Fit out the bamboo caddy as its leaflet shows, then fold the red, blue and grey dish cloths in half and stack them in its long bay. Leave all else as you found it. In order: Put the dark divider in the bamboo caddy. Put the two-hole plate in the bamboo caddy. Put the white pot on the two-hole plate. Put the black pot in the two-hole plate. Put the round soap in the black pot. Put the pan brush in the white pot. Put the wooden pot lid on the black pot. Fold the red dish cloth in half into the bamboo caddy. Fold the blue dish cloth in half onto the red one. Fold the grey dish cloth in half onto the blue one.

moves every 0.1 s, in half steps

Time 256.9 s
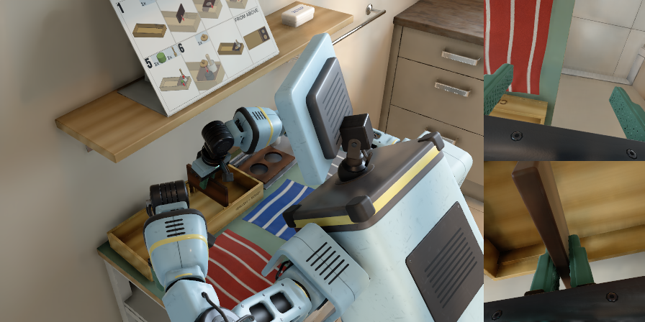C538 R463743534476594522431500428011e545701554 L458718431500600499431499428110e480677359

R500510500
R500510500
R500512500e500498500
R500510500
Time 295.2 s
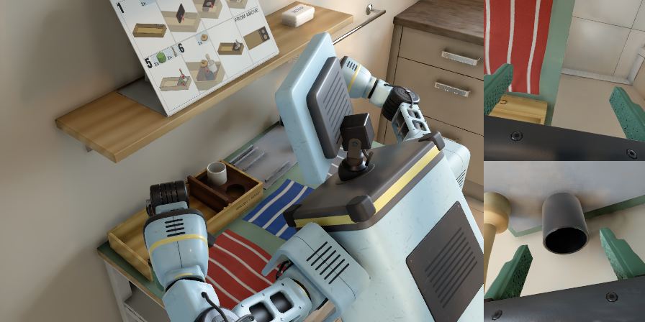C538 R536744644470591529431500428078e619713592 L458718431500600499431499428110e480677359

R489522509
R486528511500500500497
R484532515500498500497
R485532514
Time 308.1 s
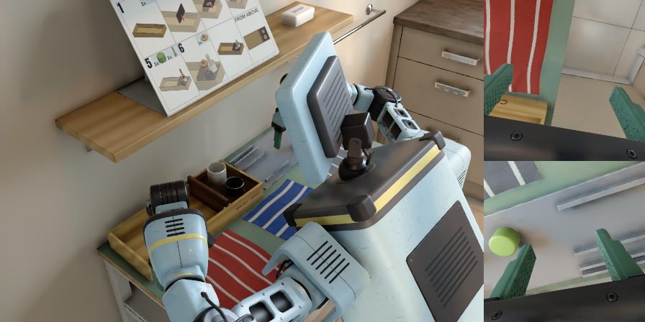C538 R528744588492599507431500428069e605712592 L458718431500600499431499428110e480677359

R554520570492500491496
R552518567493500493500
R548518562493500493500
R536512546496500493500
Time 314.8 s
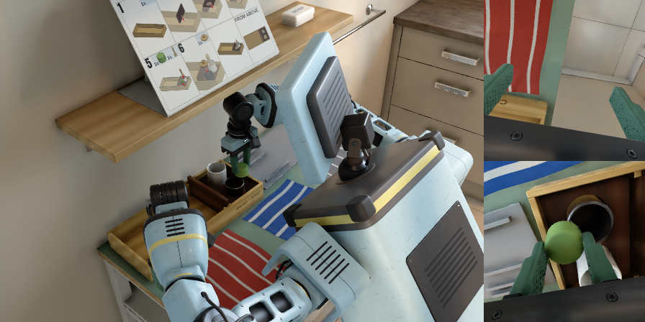C538 R490738546501600500431500428040e561699572 L458718431500600499431499428110e480677359

R460504452
R475512471
R491518489
R499514498
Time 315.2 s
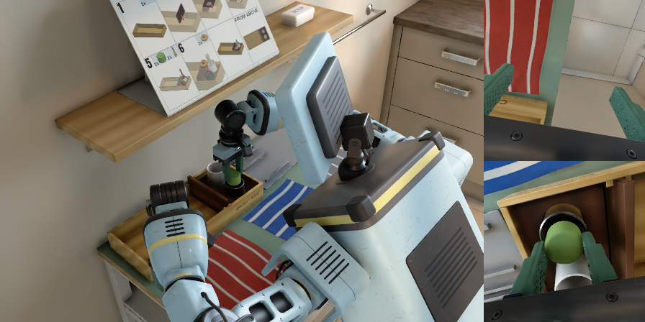C538 R484741539500600500431500428040e555700567 L458718431500600499431499428110e480677359

hold
hold
hold
R501502502
R501506502
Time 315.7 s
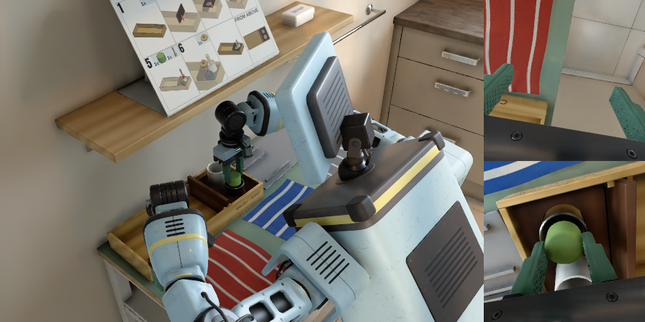C538 R485741540500600500431500428040e555701567 L458718431500600499431499428110e480677359

R501508502
R498510501
R498512501
R500512500
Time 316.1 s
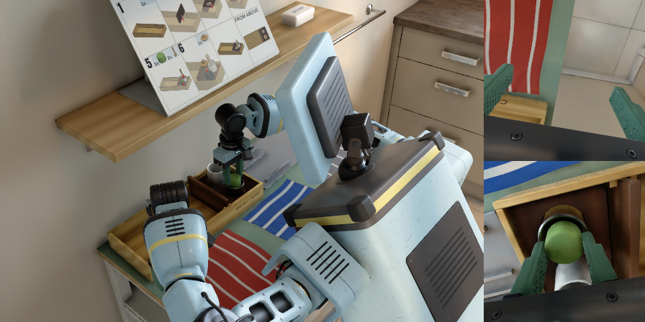C538 R484744540500600500431500428040e555702567 L458718431500600499431499428110e480677359

R500510500
R500510500
R500508500
R500506500
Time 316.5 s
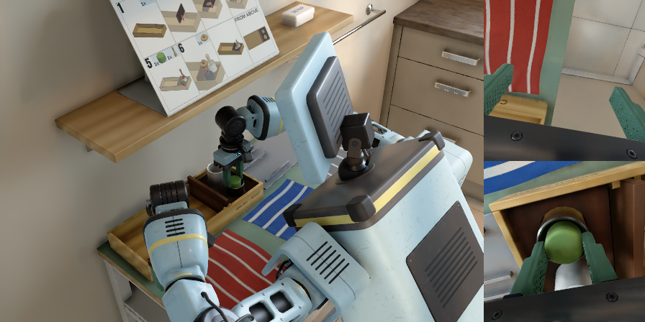C538 R484746540500600500431500428040e555703567 L458718431500600499431499428110e480677359

R500504500
hold
hold
R500500500500500500509
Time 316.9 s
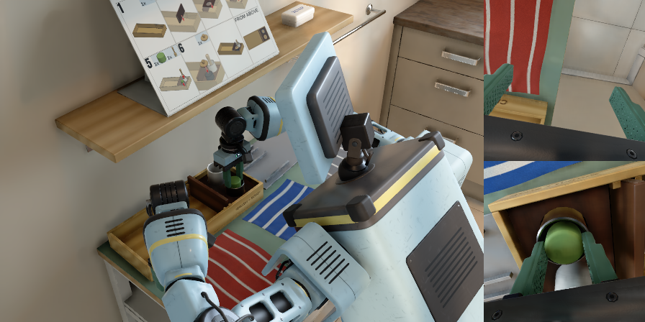C538 R484746540500600500431500428040e555703567 L458718431500600499431499428110e480677359

hold
R500500500500500500510
R500500500500500500503
hold
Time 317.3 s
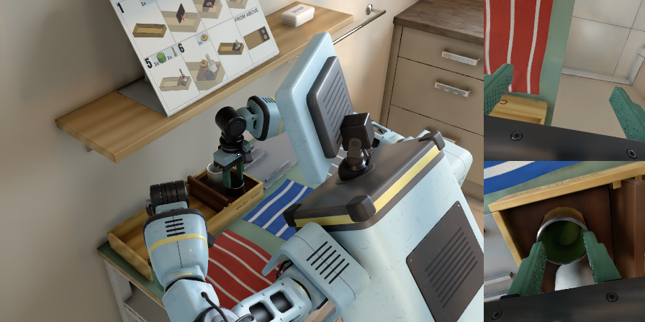C538 R484746540500600500431500428043e555703567 L458718431500600499431499428110e480677359

hold
R500500500500500500509
hold
hold
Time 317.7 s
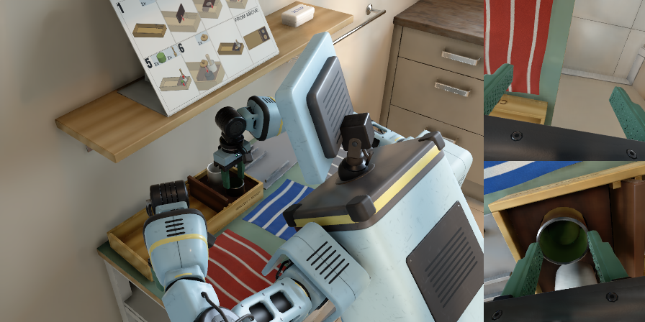C538 R484746540500600500431500428052e555703567 L458718431500600499431499428110e480677359

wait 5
R504488500501500502500
R509476504503502505500e510480508
R520466516509502511500e524472520
R529466531513502513500e542476533
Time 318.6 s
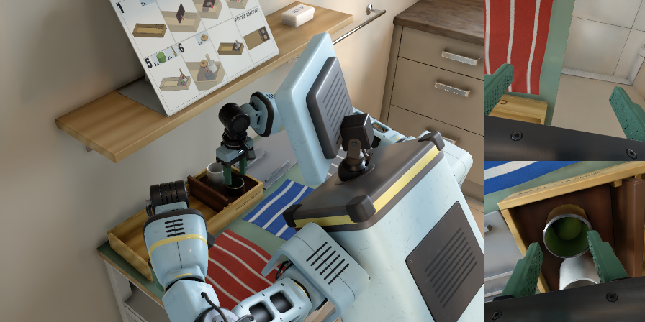C538 R486742541497600504430500428052e558700570 L458718431500600499431499428110e480677359

R542474552514500515500e557484545
R550486568513500513503e571494552
R554494575513500513500e578500552
R553492573513500513500e579502547
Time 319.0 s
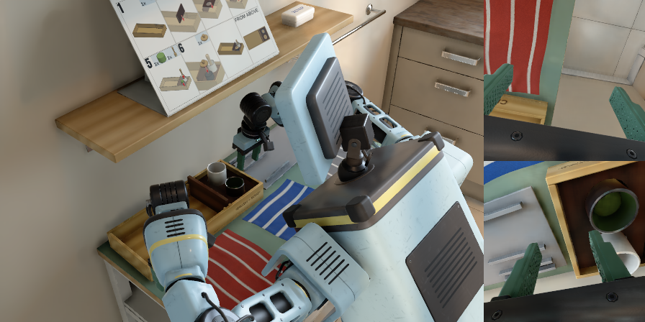C538 R497738554486598514430500428055e573698580 L458718431500600499431499428110e480677359

R555494572513500513500e581502541
R553494573513500513500
R553494573513500513500
R554494575513500513503
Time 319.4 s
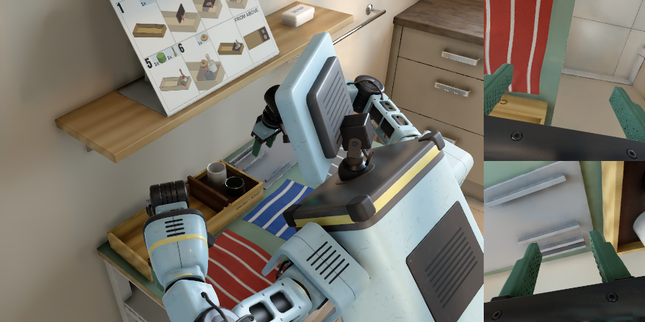C538 R508737569476594523431500428055e590699588 L458718431500600499431499428110e480677359

R556494574513502513500
R555492572513502513500e589510517
R553492573515500512500e590508512
R553492573515500512500e591508506
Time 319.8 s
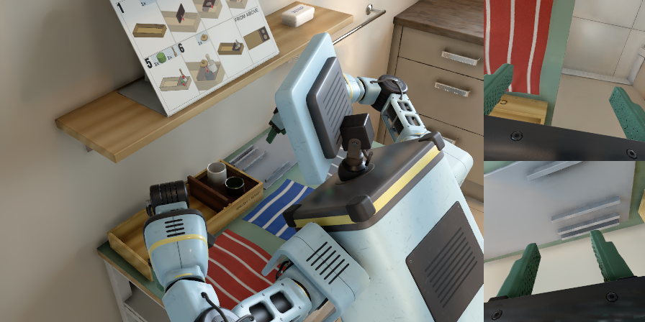C538 R520735585467589532430500428058e610702592 L458718431500600499431499428110e480677359

R553494573513500513500
R553494576513500513500
R553496576512500511500
R550496575510500512500
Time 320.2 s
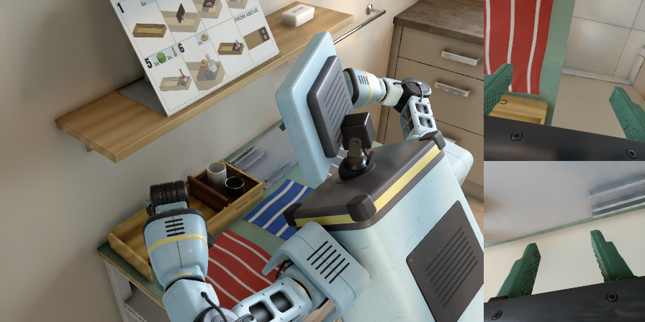C538 R531734601459582540430500428058e628705591 L458718431500600499431499428110e480677359

R550494575510500512500
R549496578511502510500
R549496578510502508500
R546498577508500509500
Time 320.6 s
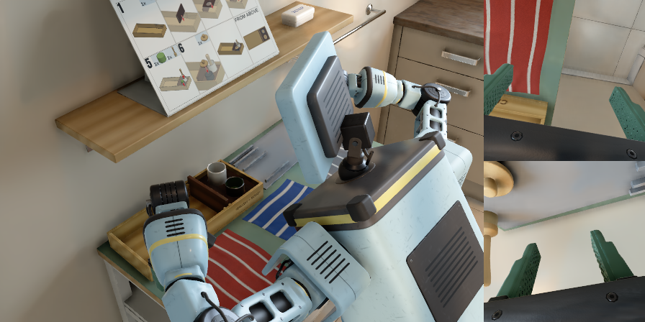C538 R541733615454576545430500428058e643709587 L458718431500600499431499428110e480677359

R547496579509500511500
R547498579511500510500
R548498576510500508500
R548498576508500509500
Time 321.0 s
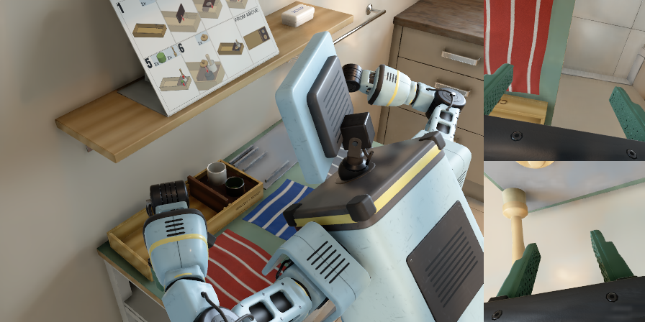C538 R552733634448569551430500428058e653711583 L458718431500600499431499428110e480677359

R545496575508500509500
R541498569508502509500
R531498549507502507500
R520498532505500504500
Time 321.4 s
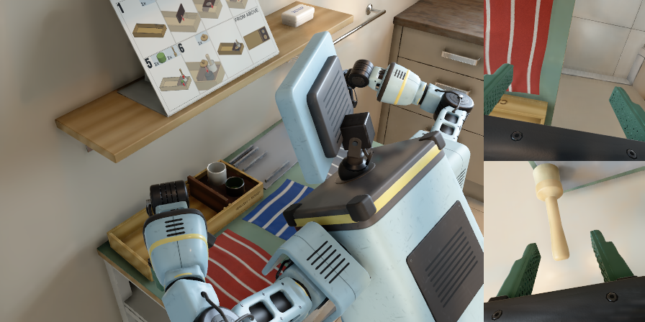C538 R561732648444563554430500428058e658712580 L458718431500600499431499428110e480677359

R510498515
hold
hold
R500500500
hold
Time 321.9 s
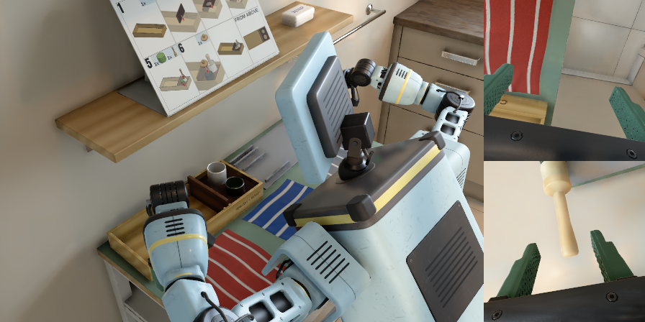C538 R562732650444562555430500428058e658712580 L458718431500600499431499428110e480677359

R495502503
R491502508500500500496
R485506514
R480508520500500500492e478496514
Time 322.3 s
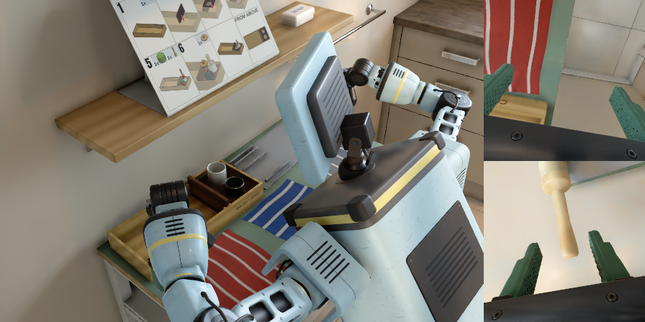C538 R560733652444562555430500428049e656712581 L458718431500600499431499428110e480677359

R474510523e472496515
R473506524500500500496e474494514
R474510523e471500514
R478506521
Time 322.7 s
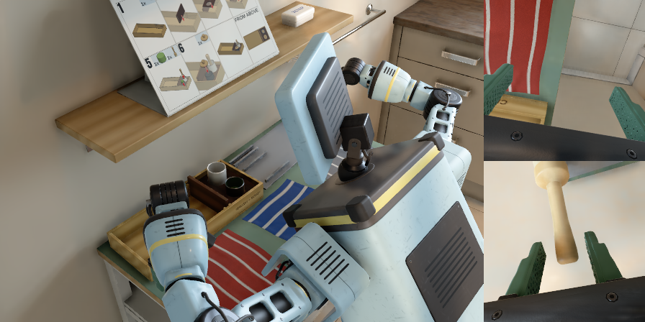C538 R554735657444562554431500428045e650711585 L458718431500600499431499428110e480677359

R484508515
R489504509
R495502503
hold
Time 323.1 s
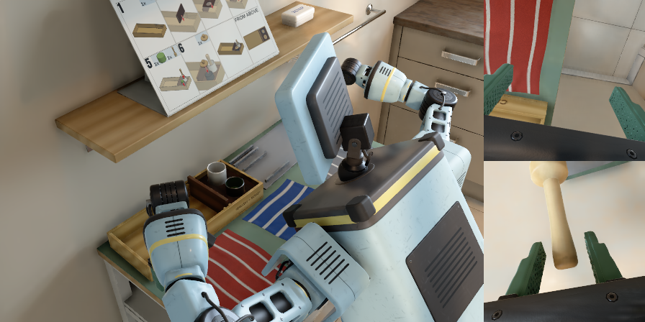C538 R552736659444562555430500428045e647712586 L458718431500600499431499428110e480677359

hold
R500500500500500500489
hold
hold
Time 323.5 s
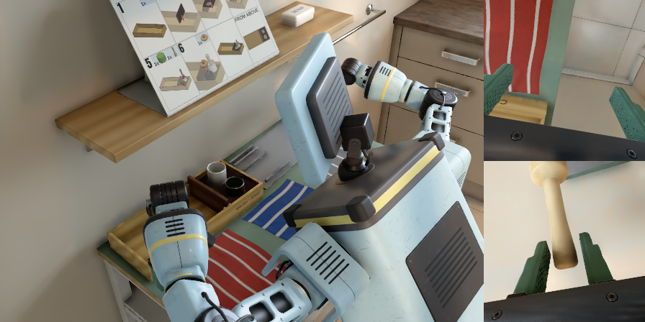C538 R552736659444562555430500428034e647712586 L458718431500600499431499428110e480677359

hold
R500500500500500500493
hold
hold
hold
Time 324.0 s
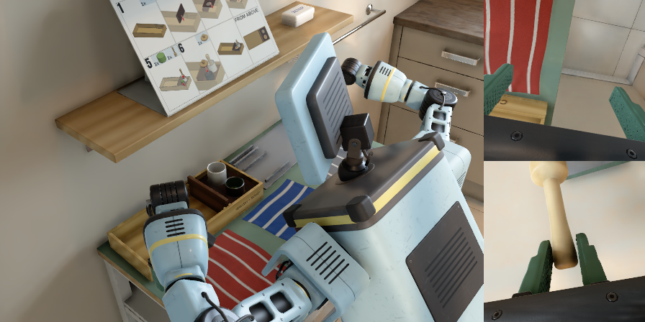C538 R552736659444562555430500428027e647712586 L458718431500600499431499428110e480677359

R500500500500500500494
hold
hold
hold
R500500500500500500490
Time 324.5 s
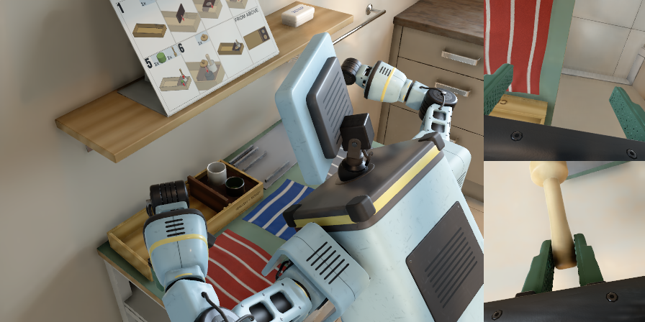C538 R552736659444562555430500428023e647712586 L458718431500600499431499428110e480677359

hold
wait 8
R500490500
R501478497
R500460493
